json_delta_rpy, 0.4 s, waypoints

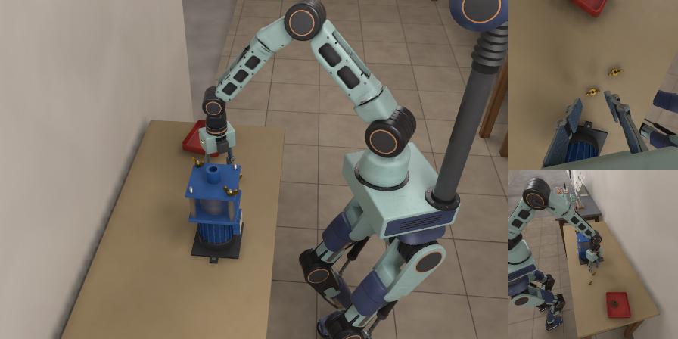R 440 -259 85, -2 0 -100, -98 -20 1, 53. Base. Camera 649 969 1212, -19 -72 -66, -97 25 0

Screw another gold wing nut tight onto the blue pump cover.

{"arm": {"position": {"x": 0.9, "y": 0.3, "z": -57.0}, "rotation": {"roll": -0.1, "pitch": -0.5, "yaw": 0.0}}, "base": {"forward": 0.0, "left": 0.2, "turn_left": 0.0}}
